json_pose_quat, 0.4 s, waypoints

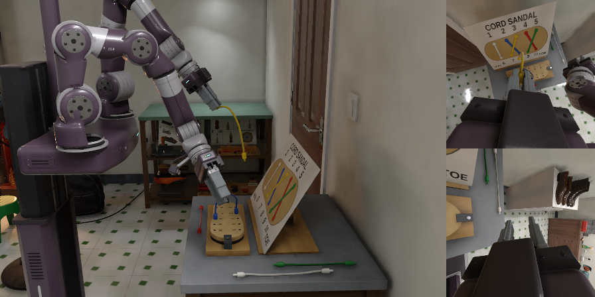R 428 -212 1010, 44 -60 -67, 18 -67 72, 34. L 408 64 1213, 60 -14 -79, -39 -91 -13, 12. Base. Camera 428 -1221 1433, 0 96 -27, 100 -1 -1
{"right": {"position": [0.428, -0.212, 1.010], "rotation": [0.367, 0.898, 0.169, 0.173], "gripper": 0.034}, "left": {"position": [0.408, 0.064, 1.213], "rotation": [0.001, 0.922, -0.211, 0.323], "gripper": 0.012}, "base": [0.000, 0.000, 0.000]}

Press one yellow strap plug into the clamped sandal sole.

{"right": {"position": [0.445, -0.194, 1.025], "rotation": [0.408, 0.836, 0.197, 0.310]}, "left": {"position": [0.424, 0.045, 1.218], "rotation": [0.149, 0.888, -0.240, 0.362], "gripper": 0.000}}
